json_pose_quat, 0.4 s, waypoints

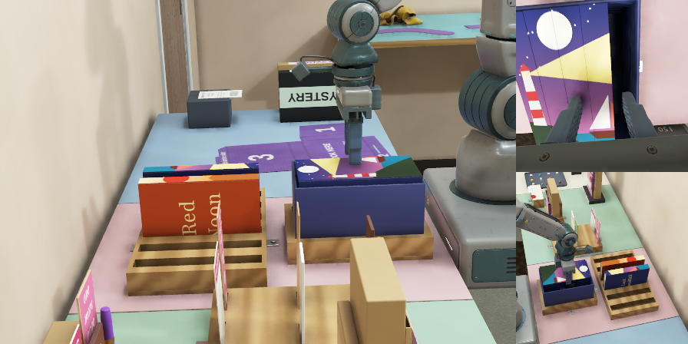R 336 75 953, 0 1 -100, 3 -100 -1, 46. Camera 459 1358 1379, 3 -94 -33, -100 -2 -4
{"arm": {"position": [0.336, 0.075, 0.953], "rotation": [0.003, -1.000, -0.013, -0.001], "gripper": 0.046}}

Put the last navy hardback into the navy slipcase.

{"arm": {"position": [0.377, 0.076, 0.996], "rotation": [0.004, -0.955, -0.295, -0.001]}}
